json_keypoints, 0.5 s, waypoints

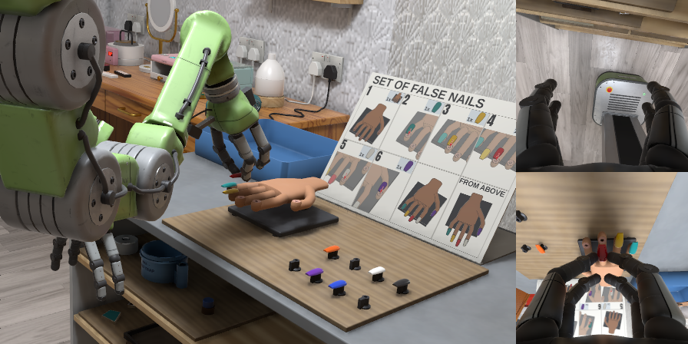R 588 75 888, 43 0 -90, 0 100 0, 11, tips 18 -12 147, 18 15 147, -18 10 145, -18 -10 146. L 340 207 683, -1 0 -100, 11 -99 0, 126, tips 18 74 147, 18 -74 147, -18 -74 147, -18 74 147. Base. Camera -178 -838 1246, 63 72 -29, 77 -64 7
{"right": {"points": [536.7, 74.7, 996.7, 588.0, 59.5, 888.2, 587.9, 90.5, 888.2], "thumb": [18.4, -12.2, 147.3], "index": [18.4, 14.7, 146.9], "middle": [-18.4, 10.5, 145.1], "ring": [-18.4, -9.6, 145.5]}, "left": {"points": [341.5, 207.9, 803.0, 348.4, 134.9, 683.1, 332.3, 280.1, 682.8], "thumb": [18.4, 73.9, 146.6], "index": [18.4, -74.1, 146.5], "middle": [-18.4, -74.1, 146.5], "ring": [-18.4, 74.0, 146.6]}, "base": [0.0, 0.0, 0.000]}

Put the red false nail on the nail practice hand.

{"right": {"points": [539.7, 75.2, 965.0, 590.6, 64.5, 856.4, 590.8, 84.5, 856.3], "thumb": [18.4, -8.1, 145.9], "index": [18.4, 8.8, 145.0], "middle": [-18.4, 10.3, 145.1], "ring": [-18.4, -9.9, 145.6]}, "left": {"points": [341.5, 208.0, 802.9, 348.5, 134.9, 683.1, 332.3, 280.1, 682.7], "thumb": [18.4, 74.0, 146.6], "ring": [-18.4, 74.1, 146.5]}, "base": [-0.1, 0.1, 0.000]}
